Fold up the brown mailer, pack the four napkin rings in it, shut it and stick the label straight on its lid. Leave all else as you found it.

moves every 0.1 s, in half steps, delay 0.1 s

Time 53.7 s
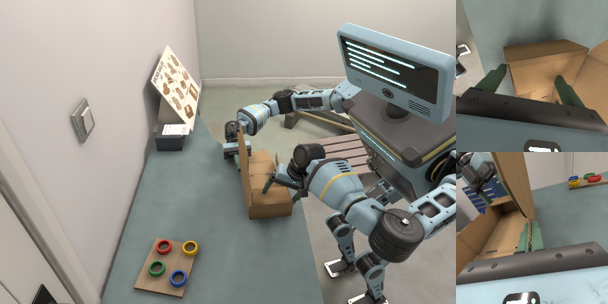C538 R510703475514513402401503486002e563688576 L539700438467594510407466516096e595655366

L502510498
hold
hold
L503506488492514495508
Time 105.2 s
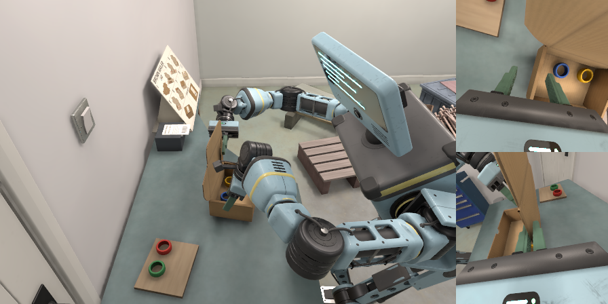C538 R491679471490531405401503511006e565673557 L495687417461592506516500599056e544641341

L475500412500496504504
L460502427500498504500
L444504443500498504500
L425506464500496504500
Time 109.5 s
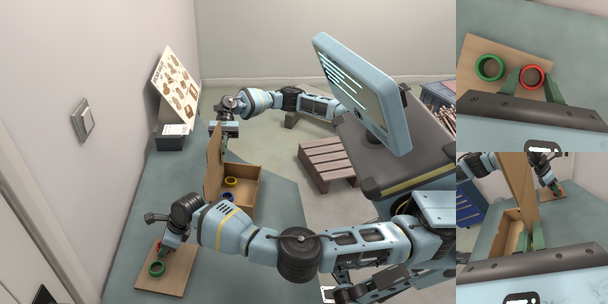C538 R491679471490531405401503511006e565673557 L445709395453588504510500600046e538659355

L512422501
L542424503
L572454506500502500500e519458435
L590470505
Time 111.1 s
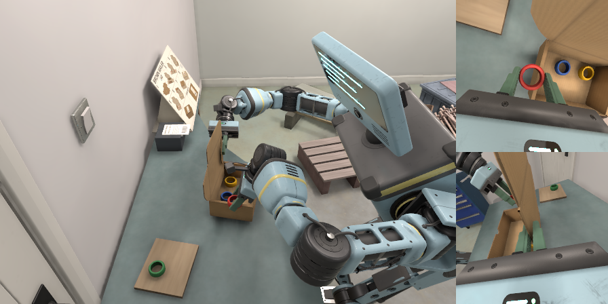C538 R491679471490531405401503511006e565673556 L502687423453588507515500599046e544639342

L536500597
L536500597
L537502595500502502500
L533506591
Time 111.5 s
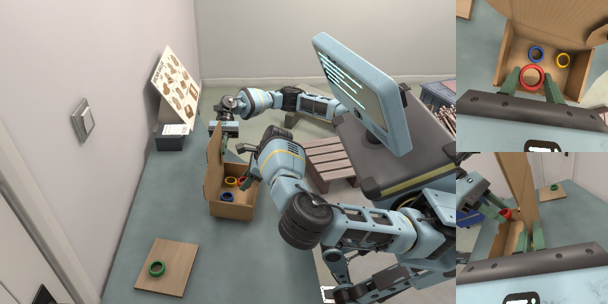C538 R491679471490531405401503511006e565673556 L510687445454589507517500599046e540637361

L528514582502502500500
L513538561
R500500500 L497564538
L486578519
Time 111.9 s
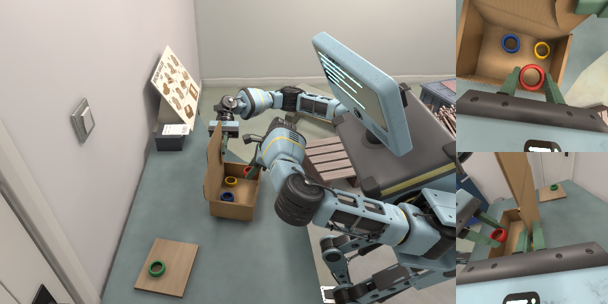C538 R491679471490531405401503511006e565673557 L514695461454588508518500598046e539641380

L483580509500502500500
L486566503
L490548501
L494524500
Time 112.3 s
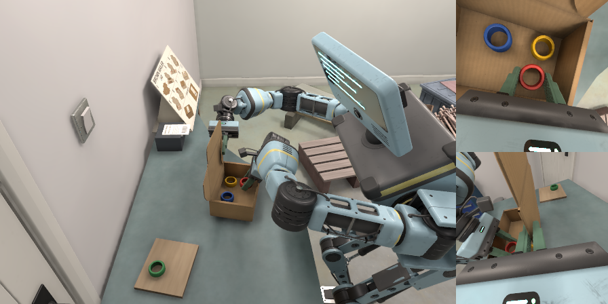C538 R491679471490531406401503511006e565673557 L510709462454588508518500598046e538649382

hold
hold
L500500500500500500511
hold
hold
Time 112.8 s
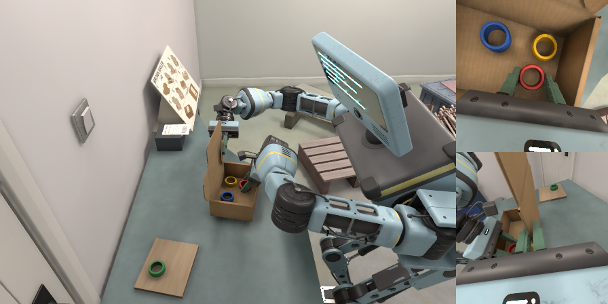C538 R491679471490531406401503511006e565673557 L510710462454588509519500598047e538650382

hold
L502498500
L504488500
L506472498
L512448497
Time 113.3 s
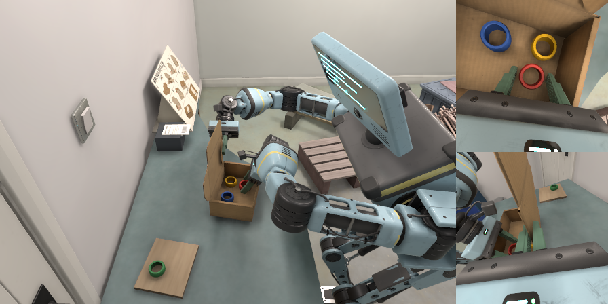C538 R491679471490531406401503511006e565673557 L511709462454588508519500598057e538649382

L516426495
L517416487
L512422475
L494446451500498500500
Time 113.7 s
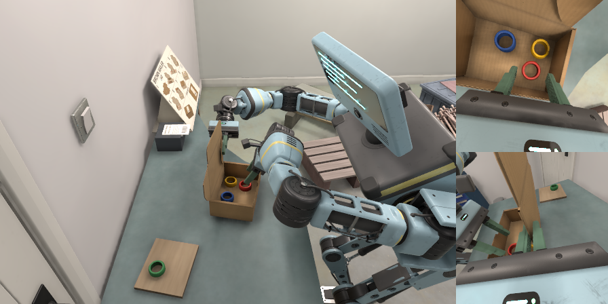C538 R491679471490531405401503511006e565673557 L514695461454588509519500598057e539641379

L478474426
L467492409500498500500
L463498405500498500500e507496410
L464500403
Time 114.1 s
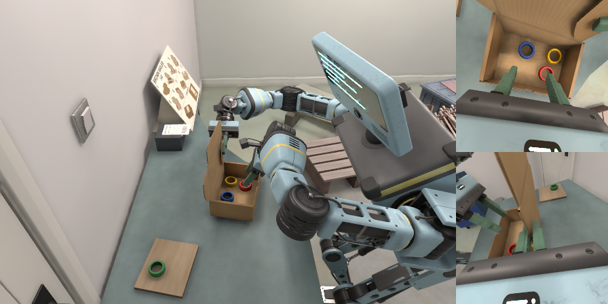C538 R491679471490531406401503511006e565673557 L509687444453588508517500598057e540637360

L464498403500498500500
L462500403500496500500
L461500405
L461500405498498500500
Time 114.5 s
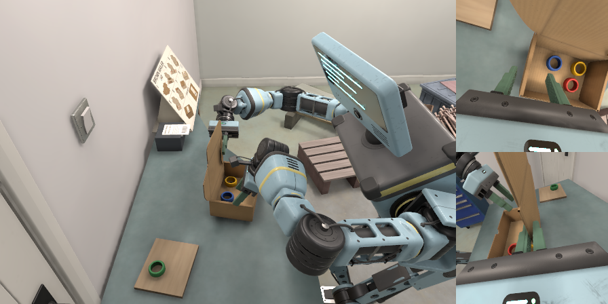C538 R491679471490531406401503511006e565673557 L501687422453588508516499599057e544639341

L461500405498498500503
L455502410
L444502419500498500500
L431504432500496500500e512506477
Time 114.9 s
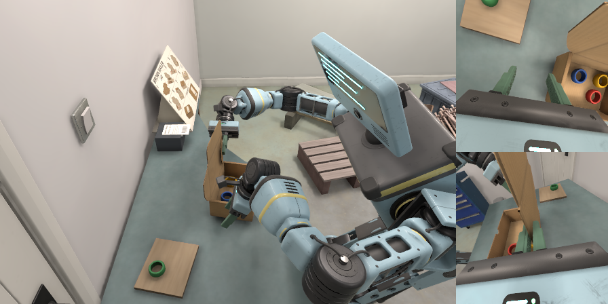C538 R491679471490531406401503511006e565673557 L492687402453588507515500599060e550643327

L420504442500496500503
L412504447
L410508449500498500500
L410506451500496500500
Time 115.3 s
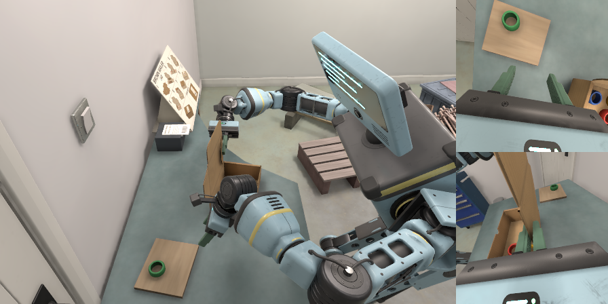C538 R491679471490531405401503511006e565673557 L476688390453588506513500599063e550644327

L410506451500496500503
L407506453
L415506457500498502500
L448504474
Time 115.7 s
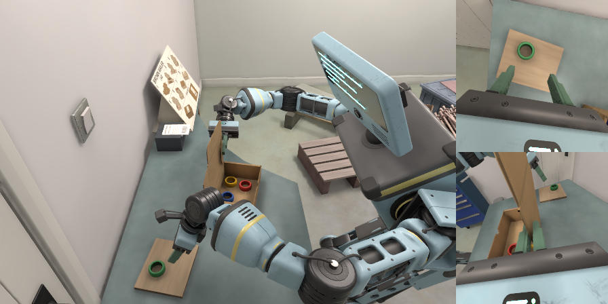C538 R491679471490531406401503511006e565673557 L456689379454589505511500599066e545648334

L483500493
hold
hold
hold
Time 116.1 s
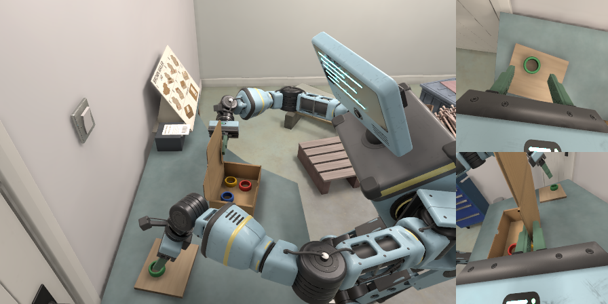C538 R491679471490531405401503511006e565673557 L450689375453588505510500599066e544649338

hold
L488536503
L476570504
L475576506
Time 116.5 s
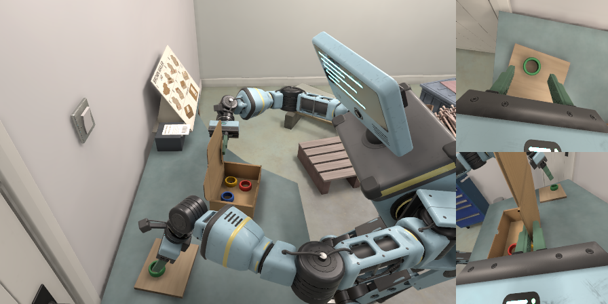C538 R491679471490531406401503511006e565673557 L447697376453588505510500599066e542653340

L480558504
L484546503
L484536501
L490522501
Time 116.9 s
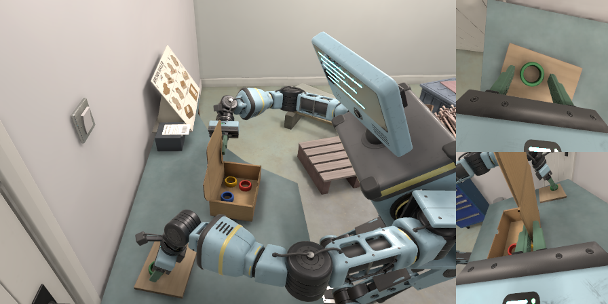C538 R491679471490531406401503511006e565673557 L443708377453588505510500599066e540659345

hold
hold
L500500500500500500486
hold
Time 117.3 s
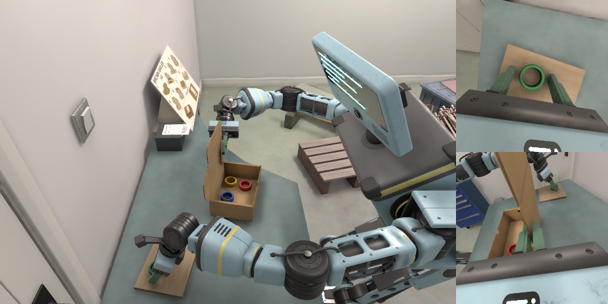C538 R491679471490531405401503511006e565673557 L443709377453588505510500600056e540659346

hold
hold
L502500500500500500485
hold
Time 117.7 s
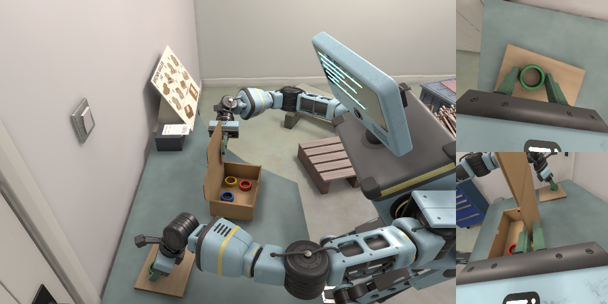C538 R491679471490531406401503511006e565673557 L443709377453588505510500599047e540659346

hold
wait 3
L502460502
L510422505
L537426517
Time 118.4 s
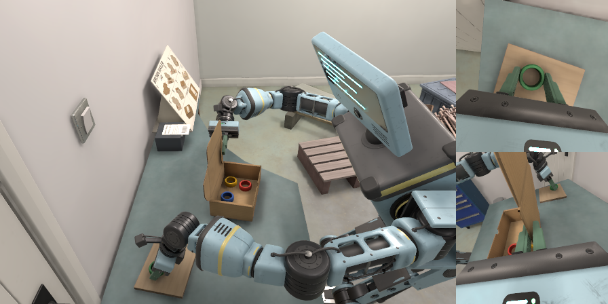C538 R491679471490531406401503511006e565673557 L443706377453588505510500600046e540658345

L564454529
L581472537500502500500e524468446
L591478539500504498500
L595482542
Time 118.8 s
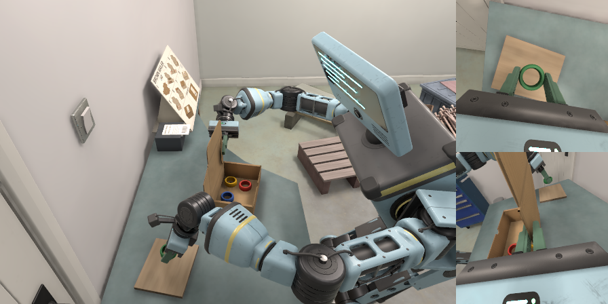C538 R491679471490531406401503511006e565673557 L455694382453588505510500599046e544649336

L595484544500502498500
L593484543
L593482543500502500500
L588484549500504500500
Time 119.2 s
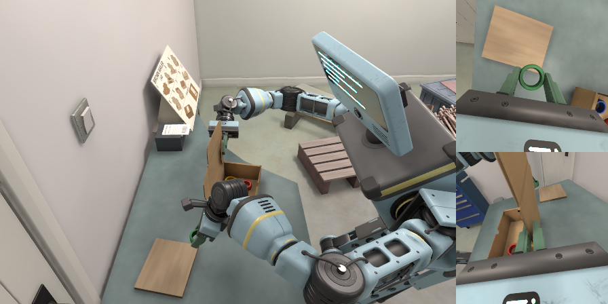C538 R491679471490531405401503511006e565673556 L478689393453588506512500599046e550644327

L582486555
L571492568500502498500e490476529
L560496579500504498500
L551498588
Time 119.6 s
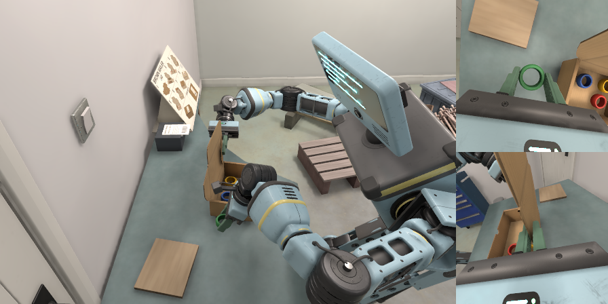C538 R491679471490531406401503511006e565673557 L495687406453588506514500599046e548640332

L545500592500502500500
L543500594500504500500
L543500594
L541506590502504500500
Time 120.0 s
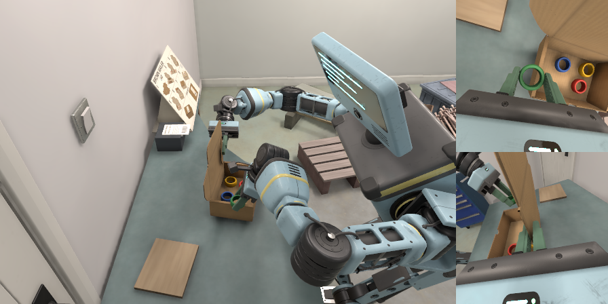C538 R491679471490531405401503511006e565673557 L504687424454588507516501599046e543638344

L534516579
L516540557e487512557
L499564536e489524539
L486578519
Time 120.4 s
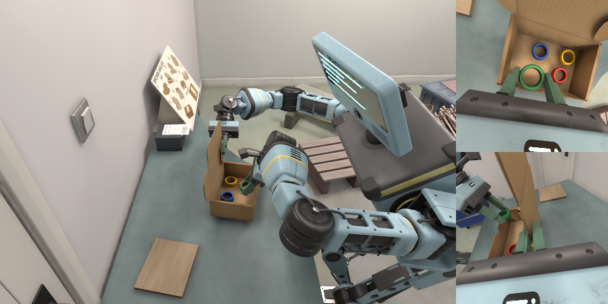C538 R491679471490531405401503511006e565673557 L510693441454588508518500598046e539640361

L481580507
L486566503
L490546501
L496524500
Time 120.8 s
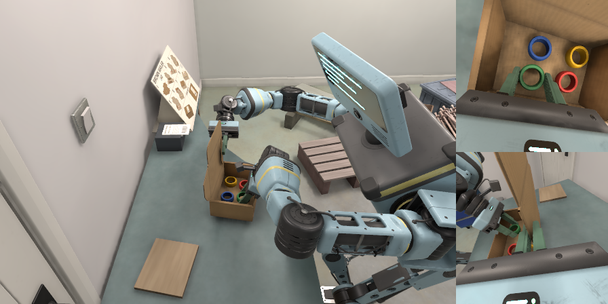C538 R491679471490531406401503511006e565673557 L507707443454588509518500598046e538647363

hold
hold
hold
L500502500500500498512
hold
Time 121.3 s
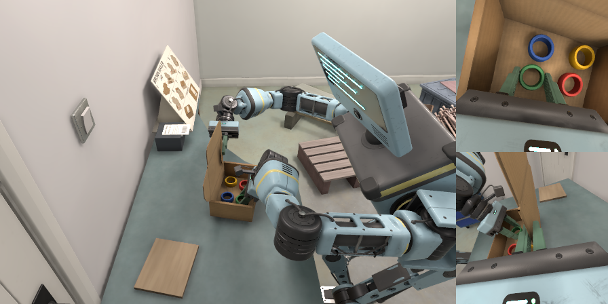C538 R491679471490532406401503511006e565673557 L507710443453588509518500598046e537649363

hold
hold
L502494498
L504482496
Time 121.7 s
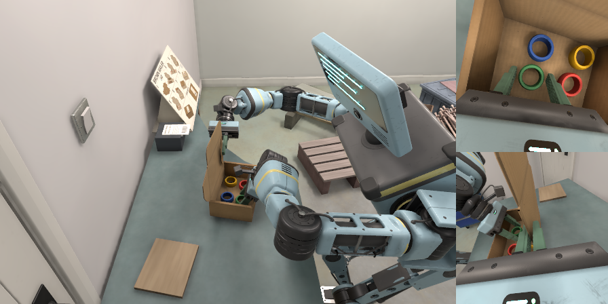C538 R491679471490532406401503511006e565673557 L507710443454588509518500598058e537649363

L510456497
L518428497
L519414491500500500497
L513414485502500498500
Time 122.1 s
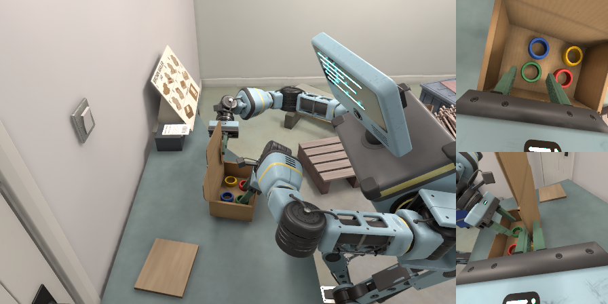C538 R491679471490531406401503511006e565673557 L510699443454588509518500598057e538644362

L498432474511500493489
L477456456521500484500
L462474445528502478489
L457482440530502478500
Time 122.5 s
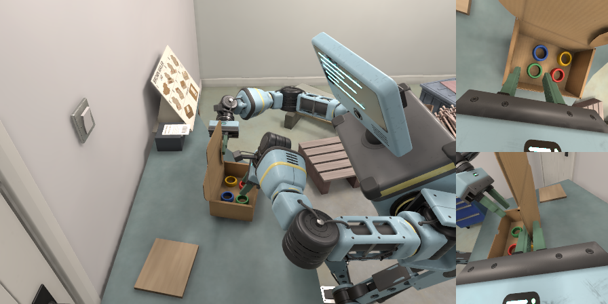C538 R491679471490531405401503511006e565673557 L508685435461590519518487598037e541640351

L457484440530502478489
L455482440530502478500
L454482442530500478488
L452484444530500478500
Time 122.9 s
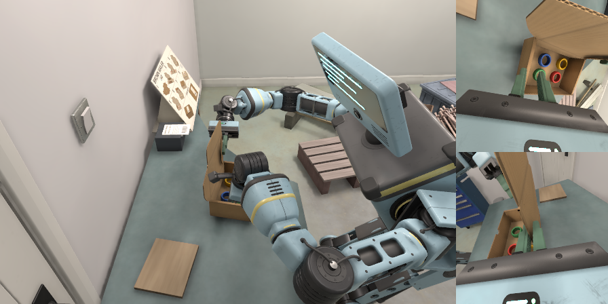C538 R491679471490531406401503511006e565673557 L497681420479588543515460590010e546650332

L447484454532500480500e512528473
L440482469533500483500
L435480481533500485490
L433482487533500487500
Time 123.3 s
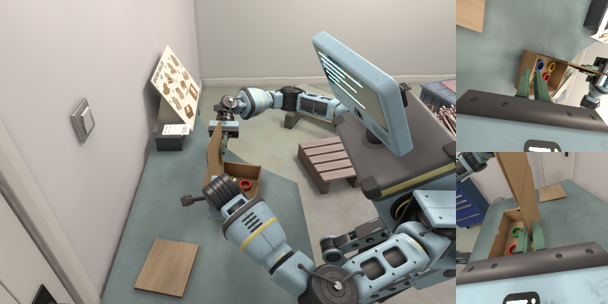C538 R491679471490531406401503511006e565673557 L486677413489579561509440579003e547654329

L436480499533498487500
L446480518533498485500
L467484538527498488500
L493486558517498493500
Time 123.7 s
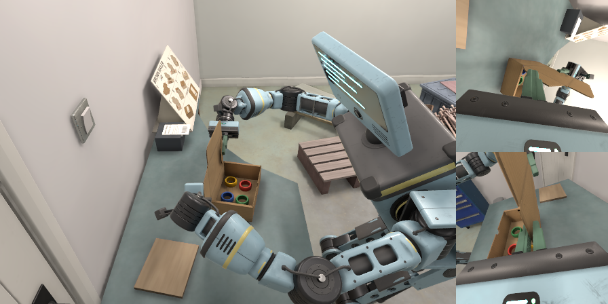C538 R491679471490531406401503511006e565673557 L473673416497560580500420560000e542660340

L520494552508500497500
L540506525
L554514508
L563514515
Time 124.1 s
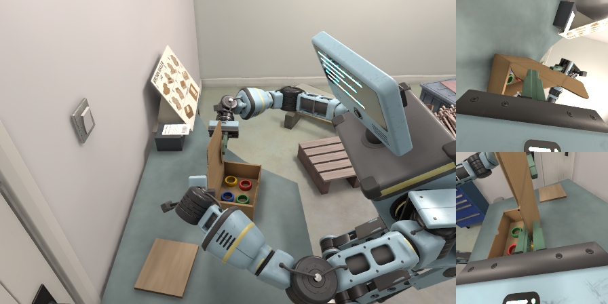C538 R491679472490531406401503511006e565673557 L478673422498557582499418557000e542662340

L565512535e515504467
L564506559
L542502547
L522500526
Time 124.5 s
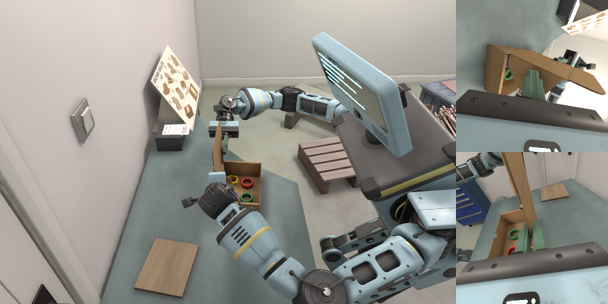C538 R492679471493531405400503508006e565673556 L490674430497557582498418557000e545664333

hold
hold
hold
R504500496501506516500 L514506503498500500500
